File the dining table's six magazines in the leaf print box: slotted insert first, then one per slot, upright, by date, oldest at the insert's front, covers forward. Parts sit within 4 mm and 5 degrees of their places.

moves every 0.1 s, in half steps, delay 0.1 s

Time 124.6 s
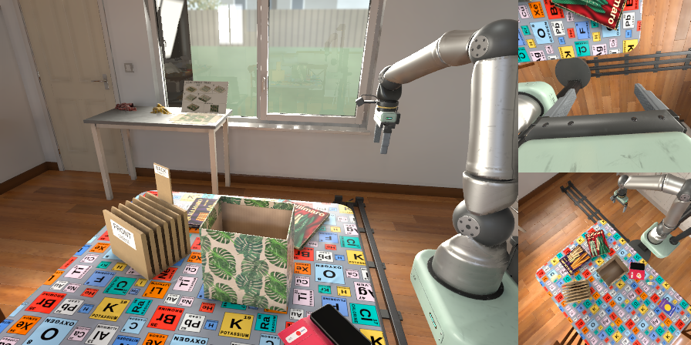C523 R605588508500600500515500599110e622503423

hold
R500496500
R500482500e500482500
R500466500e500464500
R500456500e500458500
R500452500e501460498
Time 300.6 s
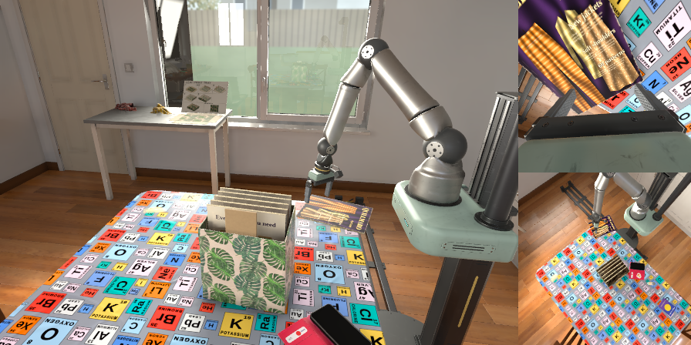C523 R564656543490599504418494443110e598513532

R577494576505510517474
R582500570505510517500
R587504561503512518460
R593508550501514521463e599512540
R598510538499514523492
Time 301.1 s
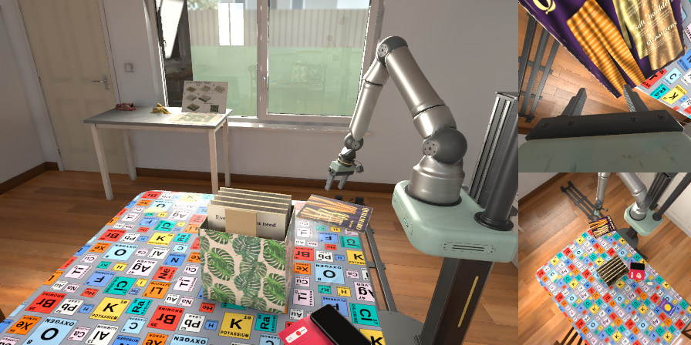C523 R586656563474596509415482451054e618512541

R599514518496516527500
R595520495490520531500
R584522470487522535500e628544524
R569520448484524539500e624550516
R550514435484524539500e612554509
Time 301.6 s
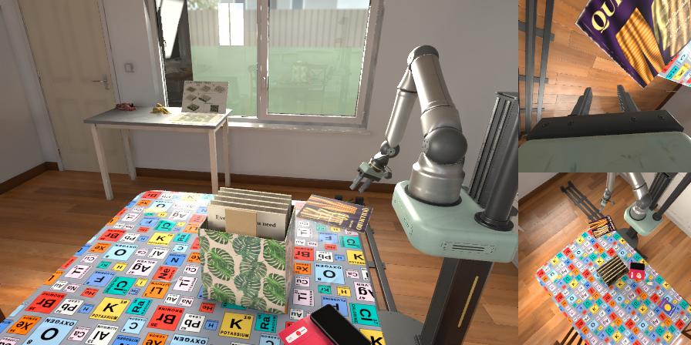C523 R613660565450586510416455468046e652520550

R534510430483524540500
R524504427483524540500
R521498427481522539500
R520496431484522536500
R519496438489520532500
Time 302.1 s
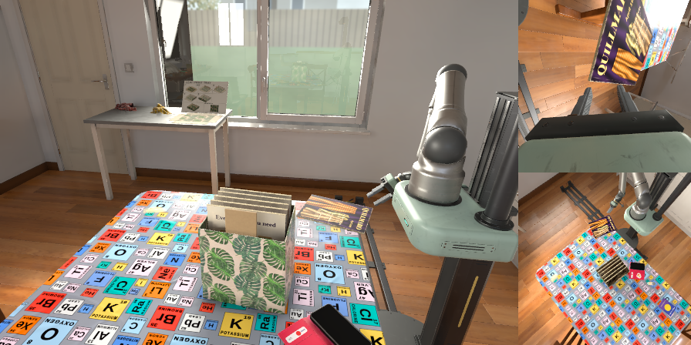C523 R623662545424564512436424496046e681536550

R518494450491516526500
R516496464493512518500
R508500481497506510500
R502500494
hold
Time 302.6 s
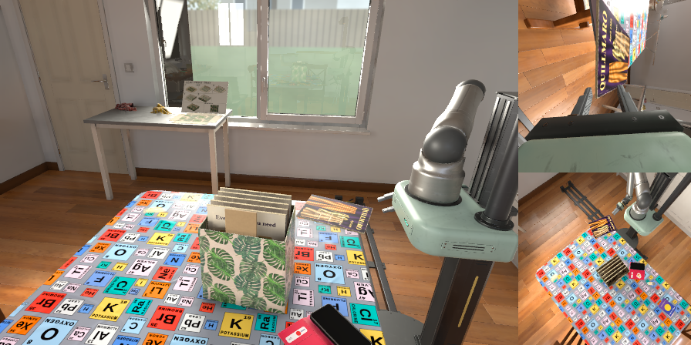C523 R627661533414547520454412510046e696548545

hold
hold
hold
R502502501
R502502504
hold
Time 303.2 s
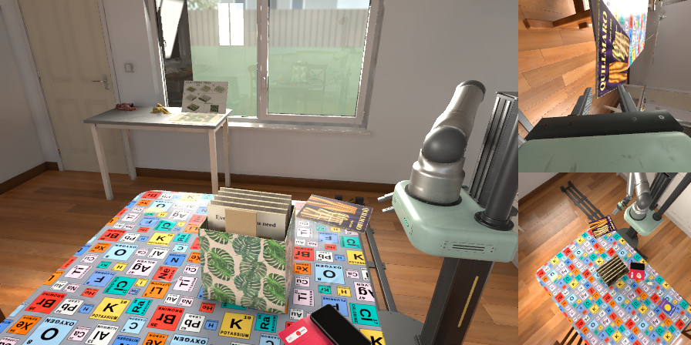C523 R627661533414547519454412510046e696548545

R500500500
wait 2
R497508500503500513500
R494516501505500525500e533566494
R495522503508500535500
R492524504510500542497
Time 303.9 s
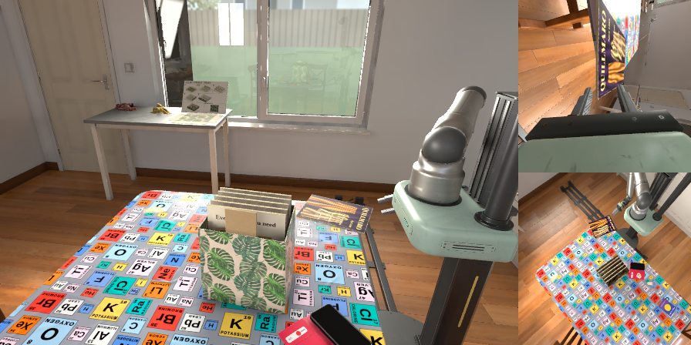C523 R627663534411541520460409509046e700556545

R493524502509500543500
R492522501508500538496
R475516505505500525500
R456512510504500514497
R449508512502500507500
